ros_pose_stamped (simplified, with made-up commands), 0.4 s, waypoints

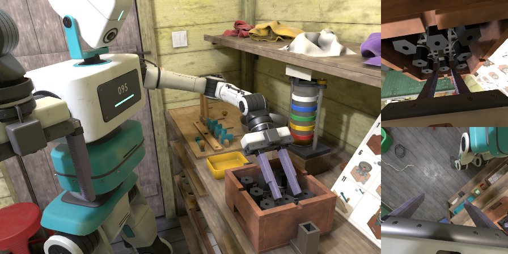R 240 -400 1137, 0 0 -100, 34 94 0, 128. L 585 -25 962, 40 -63 -67, 84 54 0, 44. Base. Camera 557 -632 1403, -30 87 -40, 95 30 -7
right_pose: {position: {x: 0.2403, y: -0.3996, z: 1.1373}, orientation: {x: -0.173, y: -0.985, z: -0.001, w: 0.001}}
right_gripper: {position: 0.1280}
left_pose: {position: {x: 0.5854, y: -0.0252, z: 0.9619}, orientation: {x: 0.436, y: 0.802, z: -0.197, w: 0.358}}
left_gripper: {position: 0.0438}
base: {forward: 0.0000, left: 0.0000, turn_left: 0.000}

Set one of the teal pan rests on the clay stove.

right_pose: {position: {x: 0.2402, y: -0.3996, z: 1.1373}, orientation: {x: -0.173, y: -0.985, z: -0.001, w: 0.001}}
left_pose: {position: {x: 0.5696, y: 0.0129, z: 1.0119}, orientation: {x: 0.363, y: 0.843, z: -0.194, w: 0.347}}
